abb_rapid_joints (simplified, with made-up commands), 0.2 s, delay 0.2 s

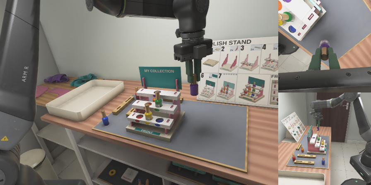R joints 51 40 60 0 79 105, 383 -496 217, 0 0 -100, 42 -91 0, 16. Torso joints 416. Base. Camera -164 -405 436, 90 17 -41, 11 -98 -16
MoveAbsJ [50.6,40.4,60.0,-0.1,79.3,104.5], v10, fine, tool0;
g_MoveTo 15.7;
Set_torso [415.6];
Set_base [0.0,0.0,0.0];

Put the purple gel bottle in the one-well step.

MoveAbsJ [46.7,37.2,61.1,-0.1,81.5,75.0], v150, fine, tool0;
g_MoveTo 0.4;
